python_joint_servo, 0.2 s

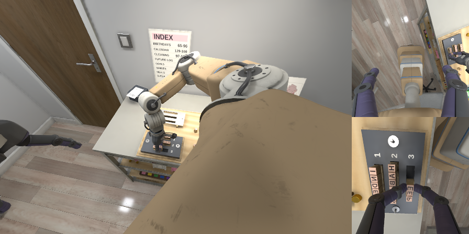R joints 66 48 -101 110 -68 -25 40, 283 -302 74, 0 0 -100, -34 94 0, 8, tips 0 -13 145, 0 12 146. L joints 131 -12 -108 80 -70 44 -87, 347 -1 409, 0 0 -100, 0 -100 0, 126, tips 0 75 146, 0 -74 147. Torso joints 653. Base. Head -60 50. Camera 54 -69 698, 32 -56 -77, -87 -50 0
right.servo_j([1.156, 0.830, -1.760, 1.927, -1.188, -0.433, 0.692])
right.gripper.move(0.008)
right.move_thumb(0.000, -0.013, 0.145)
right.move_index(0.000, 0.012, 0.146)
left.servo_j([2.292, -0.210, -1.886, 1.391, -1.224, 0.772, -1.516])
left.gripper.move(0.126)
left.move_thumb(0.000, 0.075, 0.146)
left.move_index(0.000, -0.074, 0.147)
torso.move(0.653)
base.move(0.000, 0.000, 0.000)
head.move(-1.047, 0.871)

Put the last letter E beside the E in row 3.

right.servo_j([1.146, 0.830, -1.759, 1.910, -1.171, -0.428, 0.669])
right.gripper.move(0.000)
right.move_thumb(0.000, -0.002, 0.140)
right.move_index(0.000, -0.006, 0.137)
head.move(-1.045, 0.871)
